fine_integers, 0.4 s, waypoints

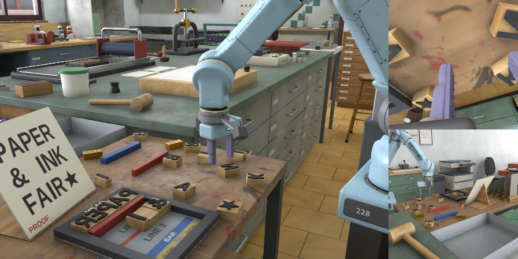R 396 -332 68, 0 1 -100, -100 10 0, 53. Base. Camera 1044 132 388, -74 -60 -30, -63 78 0
39586,-33227,6831,-21027,23243,103,5262,0,0,0

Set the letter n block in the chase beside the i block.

35165,-33810,6409,-16699,26584,111,5260,-9,3,0
